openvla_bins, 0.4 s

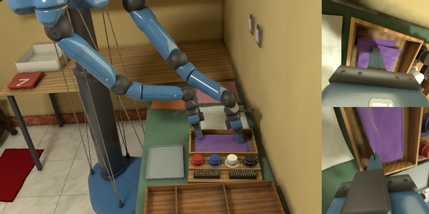R 192 143 1556, 29 92 27, -12 32 -94, 2. L 385 159 1521, 33 88 35, -5 38 -92, 0. Base. Camera 1798, -9 -84 -54

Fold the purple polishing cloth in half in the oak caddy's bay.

128 128 128 128 128 128 6 130 124 134 123 119 123 0 128 128 128
